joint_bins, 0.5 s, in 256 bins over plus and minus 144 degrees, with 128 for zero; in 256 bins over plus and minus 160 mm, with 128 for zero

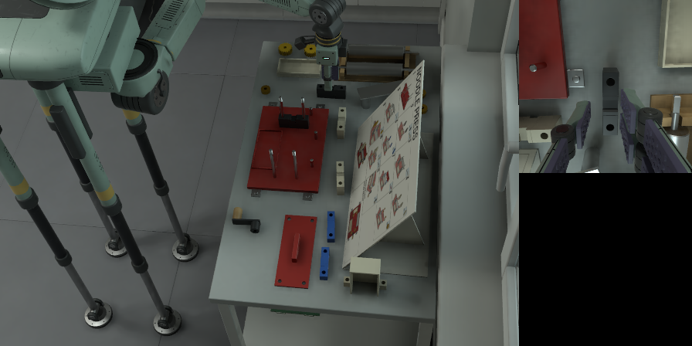R joints -80 99 85 106 79 93 155, 657 208 72, -2 0 -100, 4 100 -1, 30. Torso joints 619. Base. Camera 840 -1179 1560, -17 57 -80, 98 15 -11

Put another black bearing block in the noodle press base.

128 127 129 128 129 127 129 63 128 128 128 128
